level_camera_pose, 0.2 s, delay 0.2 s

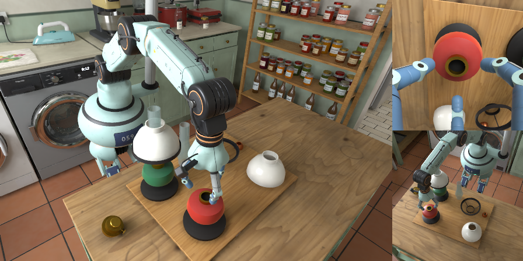R 44 476 428, 2 100 -1, -32 1 95, 69, tips 0 -43 147, 37 22 147, -37 21 147. Base. Camera 633, 2 58 82, 100 -4 0
R511619357502600499468501595069t500500500i500500500m500500500 B500500500

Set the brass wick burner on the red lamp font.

R511618357503600500469501595072t500497500i502501500m497502500
